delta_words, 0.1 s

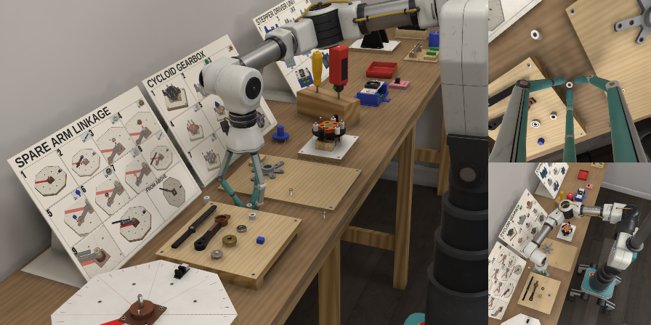R -38 760 1312, 0 100 0, 100 0 6, 23, tips 0 -18 199, 16 9 200, -15 9 200. Camera 770, -3 44 90, 100 6 0

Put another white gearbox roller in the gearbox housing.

R right 0 close 7t500504500i495498500m505497500
